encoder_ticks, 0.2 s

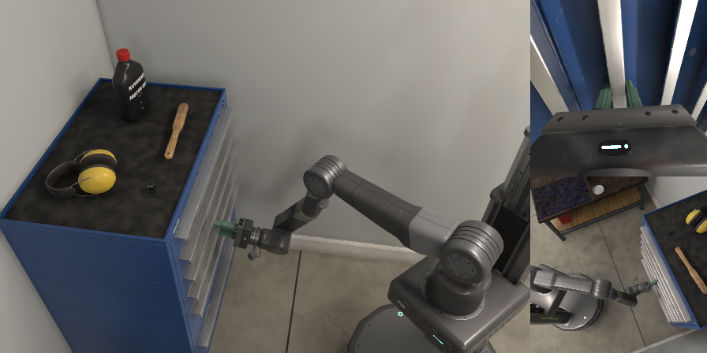R joints 76 98 49 148 74 -73, 403 -684 66, 69 -69 21, -15 15 98, 24. Torso joints 374. Camera 898 318 1362, -41 -59 -69, -81 58 -1
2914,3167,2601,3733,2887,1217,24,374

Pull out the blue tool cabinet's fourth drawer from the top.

2915,3163,2612,3732,2894,1214,0,374
